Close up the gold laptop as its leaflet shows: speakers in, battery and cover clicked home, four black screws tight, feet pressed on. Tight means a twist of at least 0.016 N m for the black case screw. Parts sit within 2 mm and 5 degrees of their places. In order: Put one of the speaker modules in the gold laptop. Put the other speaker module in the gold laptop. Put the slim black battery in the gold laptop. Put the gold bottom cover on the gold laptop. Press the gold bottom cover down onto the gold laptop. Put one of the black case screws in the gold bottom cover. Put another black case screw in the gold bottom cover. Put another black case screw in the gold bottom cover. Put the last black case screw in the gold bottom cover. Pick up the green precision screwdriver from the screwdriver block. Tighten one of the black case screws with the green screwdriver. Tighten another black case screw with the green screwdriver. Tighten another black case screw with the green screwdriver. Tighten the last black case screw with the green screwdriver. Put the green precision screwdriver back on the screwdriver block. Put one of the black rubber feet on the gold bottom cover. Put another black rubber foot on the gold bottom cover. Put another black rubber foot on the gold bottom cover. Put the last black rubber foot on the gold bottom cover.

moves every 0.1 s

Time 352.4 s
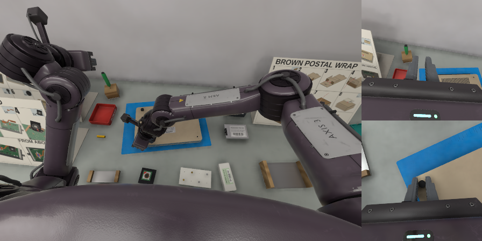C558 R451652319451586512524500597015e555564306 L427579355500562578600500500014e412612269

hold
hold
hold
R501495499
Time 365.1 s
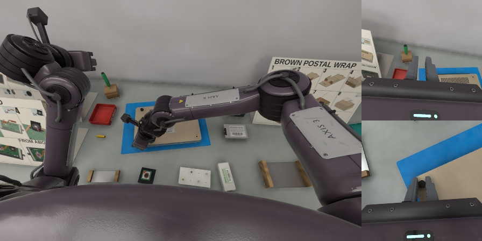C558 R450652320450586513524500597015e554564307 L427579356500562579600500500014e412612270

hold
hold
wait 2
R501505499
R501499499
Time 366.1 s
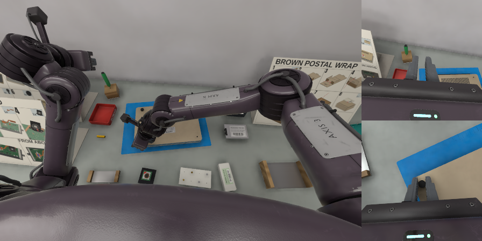C558 R451652319451586512524500597015e554564306 L427579355500562578600500500014e412612269

R501499499
hold
hold
R501495499
R501492499
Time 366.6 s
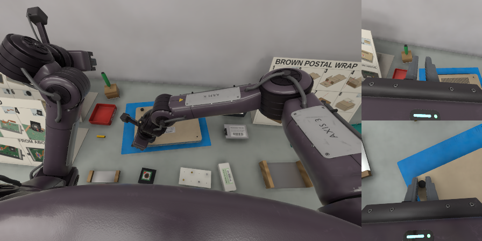C558 R451651319451586512524500597015e555563306 L427579355500562578600500500014e412612269

R501494499
hold
R501503499
R501506499
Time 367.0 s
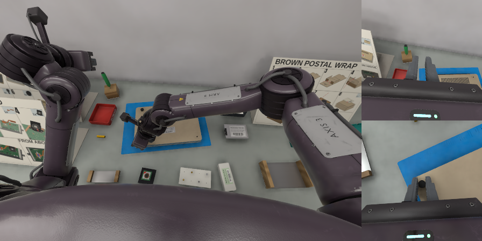C558 R451651319451586512524500597015e555563307 L427579355500562578600500500014e412612269

R500508499
R500508499
R501508499
R501512499
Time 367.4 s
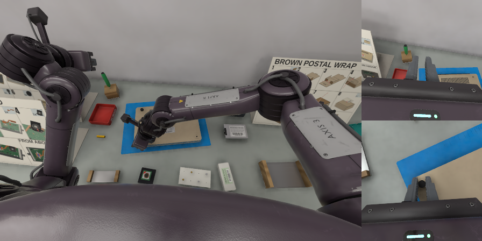C558 R450652320450586513524500597015e554564307 L427579356500562579600500500014e412612270

hold
hold
hold
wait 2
R502509499
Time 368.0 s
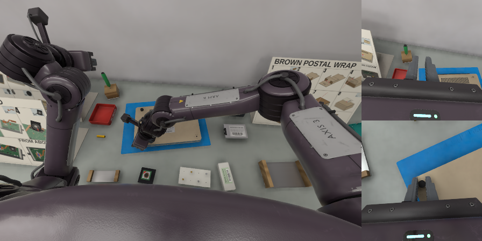C558 R450652320450586513524500597015e554564307 L427579356500562578600500500014e412612270

R502505499
R501502499
R501499499
R501498499
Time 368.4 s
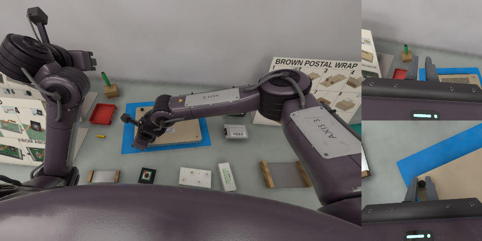C558 R451652319451586512524500597015e554564306 L427579356500562578600500500014e412612269

hold
hold
hold
hold
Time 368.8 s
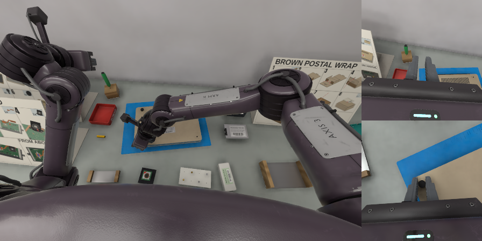C558 R450652319451586512524500597015e554564306 L427579355500562578600500500014e412612269

R501494499
R501489499
R501491499
hold
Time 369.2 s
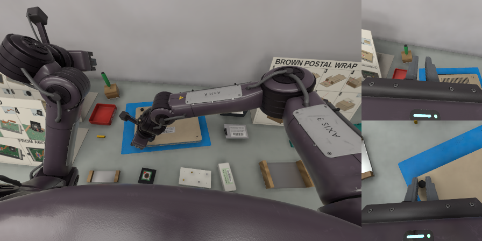C558 R451649319451586512524500597015e555562307 L427579355500562578600500500014e412612269

hold
hold
R501504498
R501507498
R501507499
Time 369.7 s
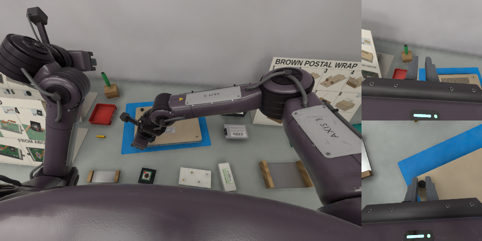C558 R451651319451586512524500597015e555563306 L427579355500562578600500500014e412612269

R501505500
R500503499
R501501499500500500511
hold
R501500499
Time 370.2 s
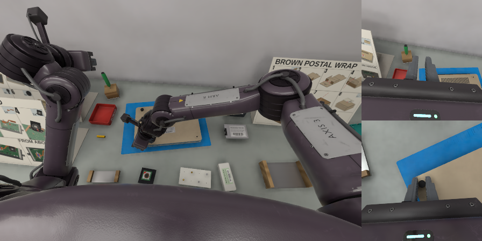C558 R451652319451586512524500597015e554564306 L427579355500562578600500500014e412612269

hold
hold
hold
R501499499500500499500
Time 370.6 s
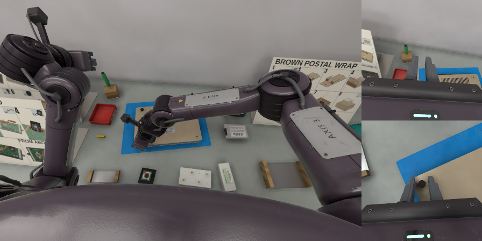C558 R451652319451586512524500597026e554564306 L427579355500562578600500500014e412612269

R501499499499500494500
R501499499497500489500
R501499499497500486500
R502499499497500486500
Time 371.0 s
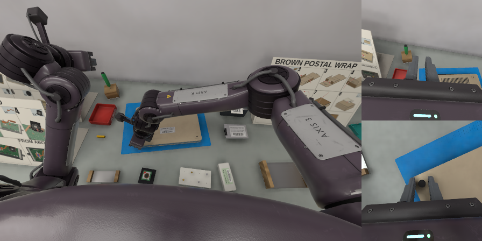C558 R451652319464593509524500597026e545561306 L427579355500562578600500500014e412612269

R502499498498500491500
hold
hold
hold
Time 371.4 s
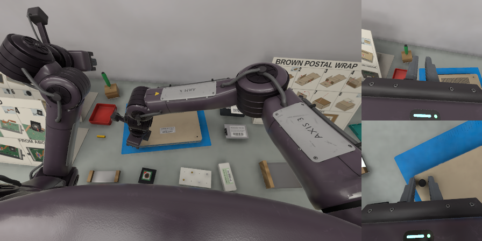C558 R451652319472596507524500597026e540559306 L427579355500562578600500500014e412612269

hold
hold
hold
hold
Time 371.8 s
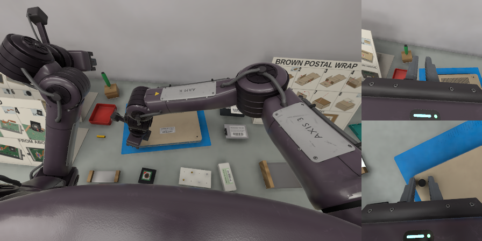C558 R451652319472596507524500597026e540559306 L427579355500562578600500500014e412612269

R501499499500500500474
hold
R501499500
hold
R501499499
hold
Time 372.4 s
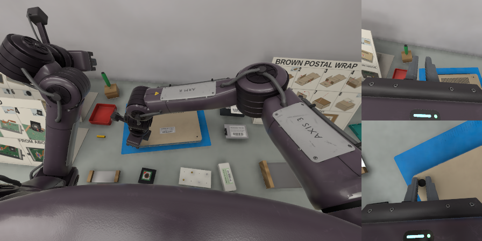C558 R451652319472596507524500597015e540559306 L427579355500562578600500500014e412612269

hold
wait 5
R501504499
R501507499
R502508499
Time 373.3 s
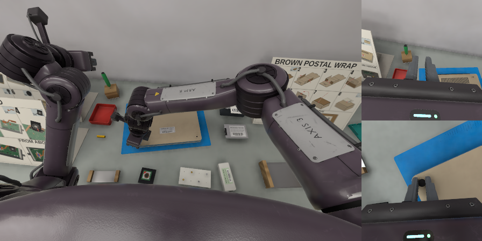C558 R451653319471595507524500597014e540560306 L427579356500562579600500500014e412612270

hold
hold
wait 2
R502502499
R502499499
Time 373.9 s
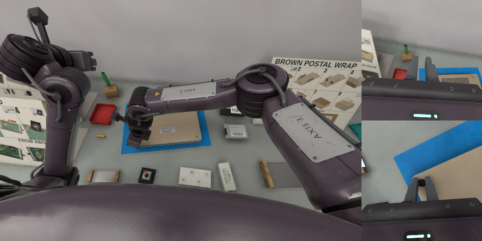C558 R451653319471596507524500597014e540560306 L427579356500562578600500500014e412612270

R502498499
hold
hold
hold
hold
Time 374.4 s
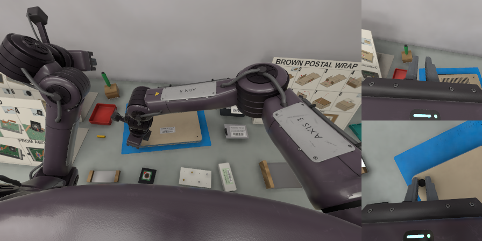C558 R451653319472596507524500597014e540560305 L427579355500562578600500500014e412612269

R501498499500500500512
hold
hold
hold
hold
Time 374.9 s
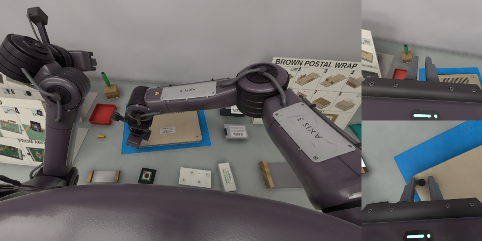C558 R451652319472596507524500597026e540559306 L427579355500562578600500500014e412612269

hold
R502497499
R505486498
R508475497
R506481497
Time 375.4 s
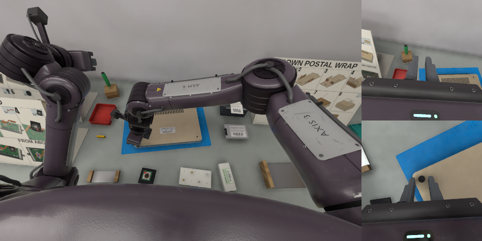C558 R453647318472596507524500597026e543556306 L427579355500562578600500500014e412612269

hold
R500499499
hold
hold
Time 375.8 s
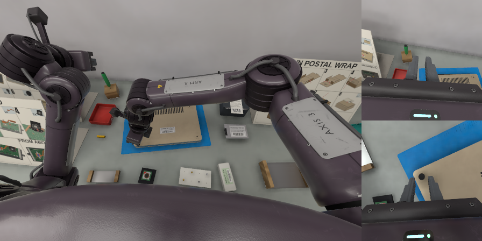C558 R453645318472596507524500597026e543555307 L427579355500562578600500500014e412612269

hold
R510487499500503500500
R520476500500507500500
R534476501500510501500
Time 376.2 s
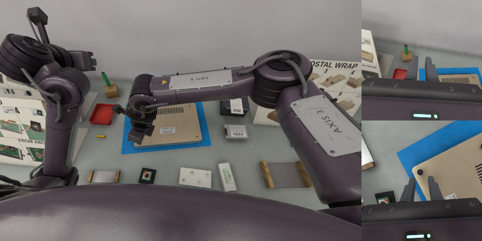C558 R458640319472596508529500596026e548553307 L427579355500562578600500500014e412612269

R545482501500511501500
R552490501500512500500
R554497501500512499500
R553500501500512500500
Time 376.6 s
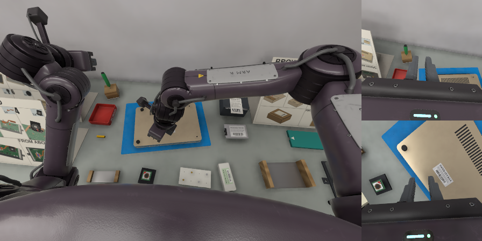C558 R479635319473595514546500589026e569551306 L427579355500562578600500500014e412612269

R554500501500512500500
R554500501500511500500e547495484
R554500501500511500500
R553500501500512500500
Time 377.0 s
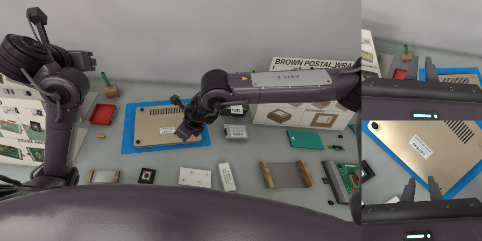C558 R503635320476595519561500579026e590549299 L427579355500562578600500500014e412612269

R554500501500512499500
R554499501500511499500
R554499501500511500500
R554500501500512500500
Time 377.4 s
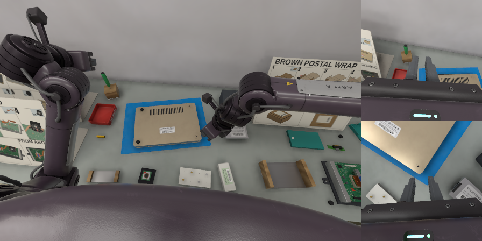C558 R527635321480595522574500567026e609549285 L427579355500562578600500500014e412612269

R554500501500512500500
R554500501500512500500e529497460
R554500501500512499500e523497461
R553499502500511499500e518499461
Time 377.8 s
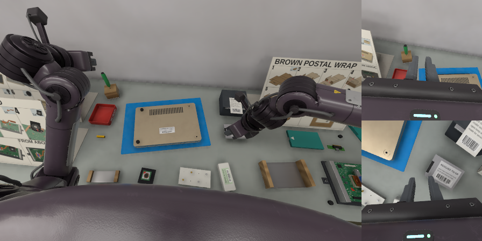C558 R551635322484595526585500552026e622548266 L427579355500562578600500500014e412612270

R553500501500511500500e516500460
R553499501500512500500
R554500501500512500500
R553500501500512500500
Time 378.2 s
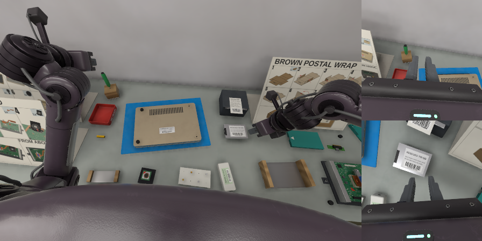C558 R575635323489595528593501536026e628549248 L427579356500562578600500500014e412612270

R553499501501512499500
R553499501501512499500
R553499500500512500500
R553499501500512500500
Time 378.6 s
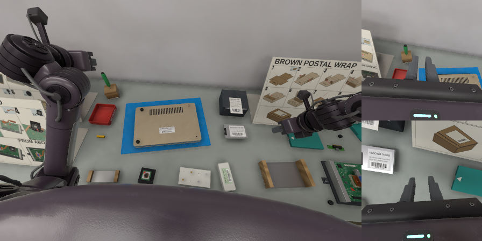C558 R599635323494595530598500518026e629550236 L427579356500562578600500500014e412612270

R553499501500512499500
R553500501500511499500
R553499501500511500500
R554499501500512500500
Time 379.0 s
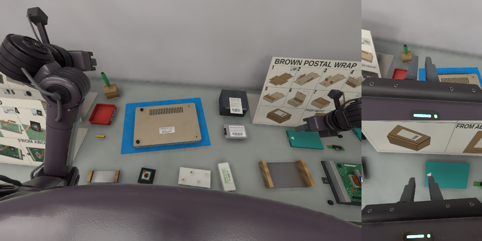C558 R623635324500595531600500500026e629550231 L427579356500562578600500500014e411612270

R553499500500512499500
R552499500501512499500
R552498501501512499500
R553498501500512500500
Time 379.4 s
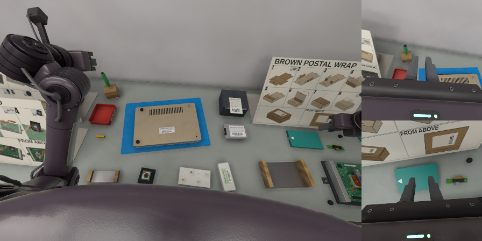C558 R647635325506595531598500482026e629550233 L426579356500562578600500500014e411612270

R553500500500512500500
R551507500500512499500e499499521
R547515500501512499500e498500526
R538522501501512499500
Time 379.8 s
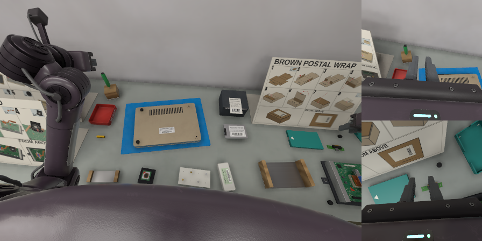C558 R670640325511595529593501464026e629550242 L426579356500562578600500500014e412613269

R527528499500510499500
R517523499500507499500
R510514499500504499500
R503506499
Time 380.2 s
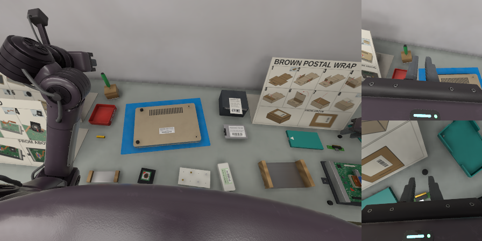C558 R679650325514595528589500454026e627554250 L426579356500562578600500500014e412613269

hold
hold
hold
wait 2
R498498499
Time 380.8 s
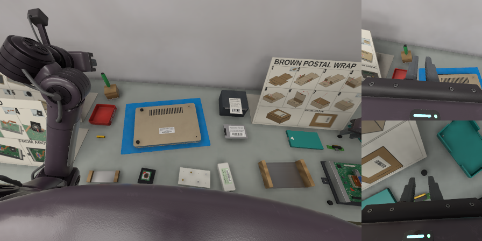C558 R680650325515595528589500453026e627554251 L426579356500562578600500500014e412613269

R497498499
R497498499
hold
hold
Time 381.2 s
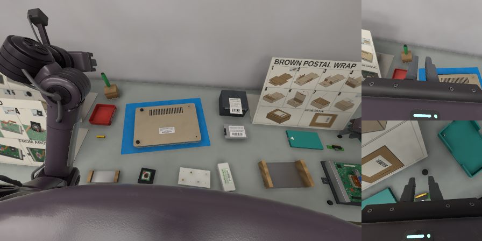C558 R679650325515595528589500454026e627554250 L426579356500562578600500500014e412613269

R506510504500501500500
R512520508
R509520508
R504514505
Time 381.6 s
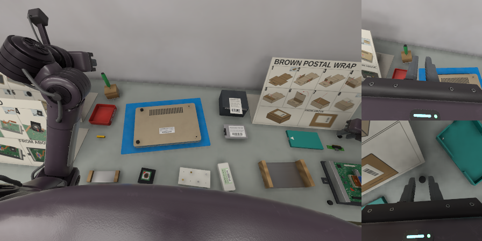C558 R683657328515595527588500453026e623559259 L426580356500562578600500500014e412613269

R501506501
R499500498
hold
hold
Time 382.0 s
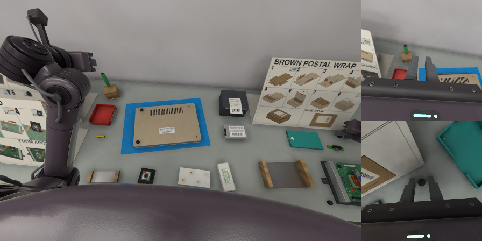C558 R683659328515595527588500453026e623561261 L426579355500562578600500500014e412613269

hold
R499499500500500500474
hold
hold
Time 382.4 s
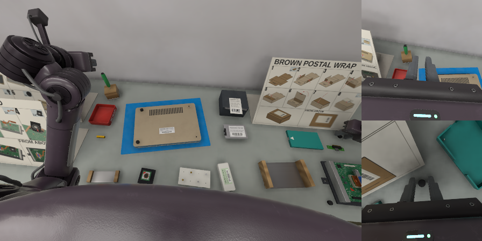C558 R683659328515595527588500453019e622561261 L426579355500562578600500500014e412613269

R498498498
hold
hold
hold
hold
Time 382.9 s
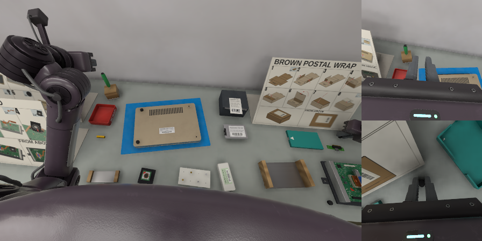C558 R683659328515595527588500453012e622561261 L426579355500562578600500500014e412613269

R499491499
R497481499
R488470501500498500500
R478461503500495500500
